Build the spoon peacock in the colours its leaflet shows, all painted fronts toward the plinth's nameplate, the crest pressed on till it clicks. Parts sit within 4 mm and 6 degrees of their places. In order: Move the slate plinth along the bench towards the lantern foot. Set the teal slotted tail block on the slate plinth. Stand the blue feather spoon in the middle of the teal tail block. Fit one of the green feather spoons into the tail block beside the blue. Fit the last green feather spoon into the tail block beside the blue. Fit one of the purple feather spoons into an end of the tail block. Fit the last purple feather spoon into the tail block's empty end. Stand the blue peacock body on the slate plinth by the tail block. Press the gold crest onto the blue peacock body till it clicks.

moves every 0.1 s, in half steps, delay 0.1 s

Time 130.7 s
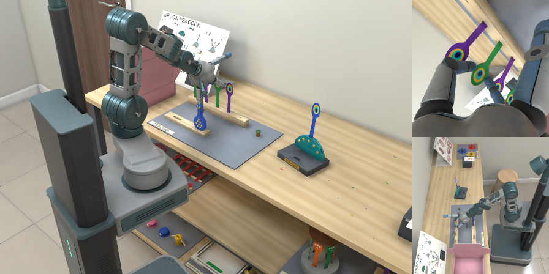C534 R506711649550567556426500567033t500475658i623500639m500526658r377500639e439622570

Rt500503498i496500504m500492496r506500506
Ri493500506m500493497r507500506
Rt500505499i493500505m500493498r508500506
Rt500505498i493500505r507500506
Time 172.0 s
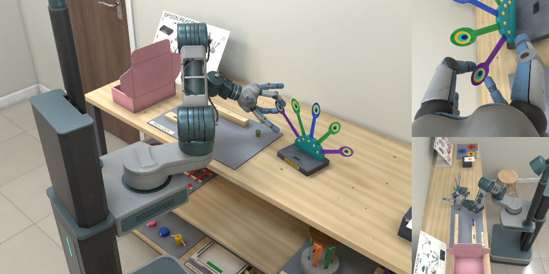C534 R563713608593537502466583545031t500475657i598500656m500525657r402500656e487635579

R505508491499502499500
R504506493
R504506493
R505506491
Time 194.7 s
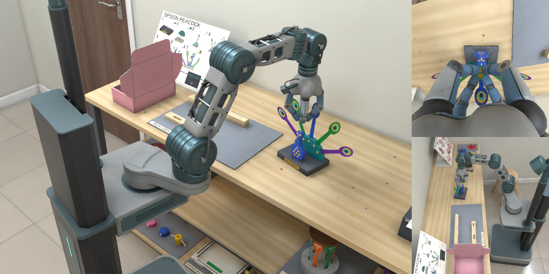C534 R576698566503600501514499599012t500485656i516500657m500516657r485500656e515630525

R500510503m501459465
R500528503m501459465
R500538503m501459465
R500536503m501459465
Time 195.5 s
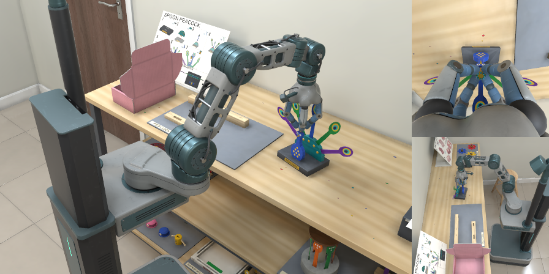C534 R577706566503600501514499599012t500485656i516500656m500516657r485500656e516631525

Rm502459465
R500502500t501525484m502459465
R500506500m502459465
R500510500m502459465
R499510501m502459465
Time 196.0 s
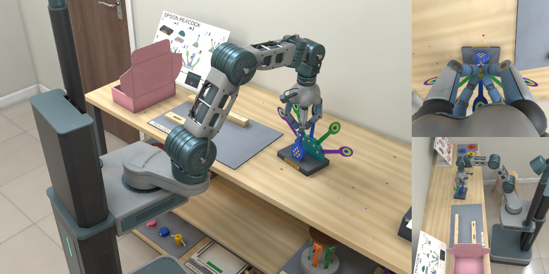C534 R577706566503600501514499599012t500485656i516500656m500516656r485500656e516631525

R499506501t501525484m502459465
R500502500t501525484m502459465
Rt501525484m502459465
Rt501525484m502459465
Rt501525484m502459465
R500502500t501525484m502459465
R500506500t501525484m502459464
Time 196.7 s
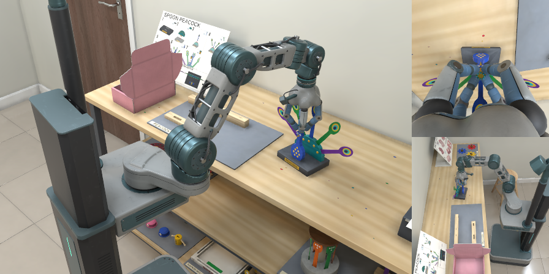C534 R577708566503600501514499599012t500485656i516500656m500516656r485500656e516631525

R500510500t501525484i458500464m502459464
R499510501t501525484m502459464
R499512499t501525484m502459465
R499514499500500500500t501525484i458500465m502459465
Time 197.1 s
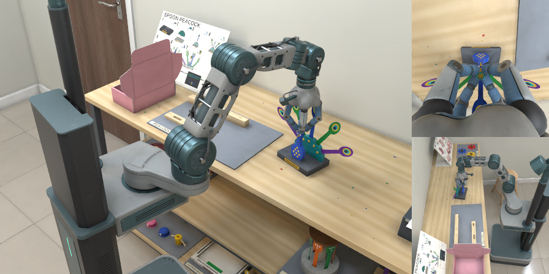C534 R577708567503600501514498599012t500485656i516500656m500515656r485500656e516631525

Rt501525484m502459465
R500514500t501525484m502459464
Rt501525484m502459464
Rt501525484m502459465
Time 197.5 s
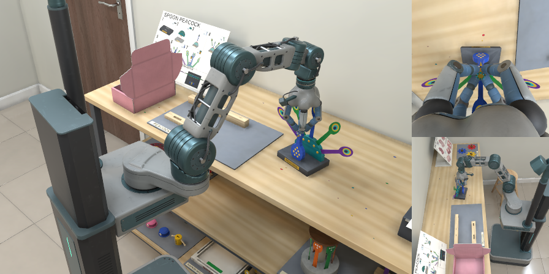C534 R577708567504600502514498599011t500485656i516500656m500515656r485500656e516631525

Rt501525484m502459465
R500516500t501525484m502459465
R499518499t501525484m502459465r539500468
R499518499m502459465
R499518499m502459465
R500518500t501525485m503459465
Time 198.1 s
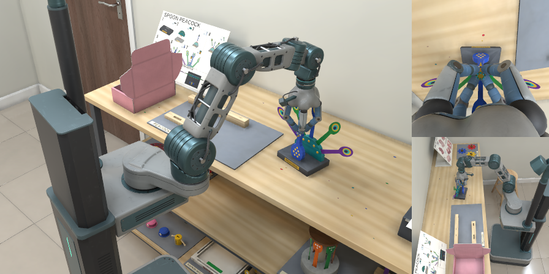C534 R577709567504600502514498599011t500485656i516500656m500515656r485500656e516631525

Rt500527482i459500467m500460467r540500467
hold
R500512500
R500502500
R500498500t500515492i477500486m500477486r523500486
Rt500501500i499500500m500499500r501500500
R499498499t500498500i502500500m500502500r498500500
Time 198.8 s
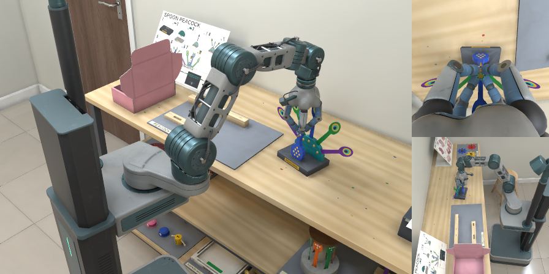C534 R577708567503600501514498599012t500485656i516500656m500516656r485500656e516631525

Rt500496500i504500500m500504500r496500500
Rt500496499i504500499m500503499r496500499
hold
Rt500498500i502500500m500503500r496500500
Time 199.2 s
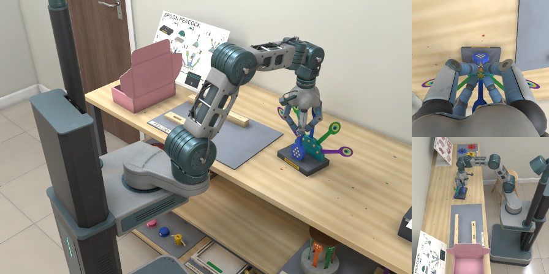C534 R577708566503600501514498599020t500480656i521500657m500520657r481500657e516631525

Rt500498501i502500501m500503501r496500501
Rt500497502i502500501m500503501
hold
Rm500502500
Rt500499500i501500500r499500500
Rm500501500
R499482499
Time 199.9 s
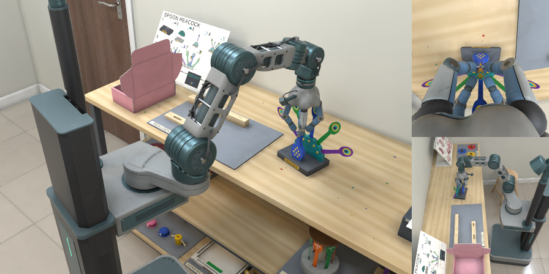C534 R577708566503600501514498599029t500476658i524500657m500524657r476500657e516631525

R496452499500500497500
R480432486504500493500t500488500i512500500m500512500r488500500
R455432469512500484500t500485500i515500500m500515500r485500500
R436438451518500478500
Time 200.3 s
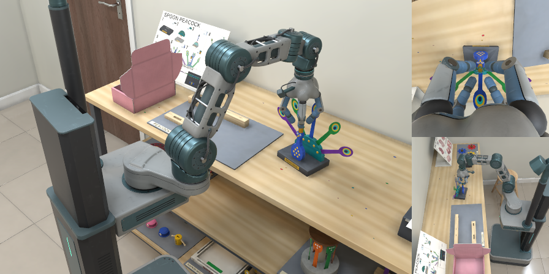C534 R574698565507600503514496599040t500470658i529500657m500529657r471500657e512629523

R426444444519500474500
R428452448519500474500r497500500
R434458451519500477500
R445466459515500481500
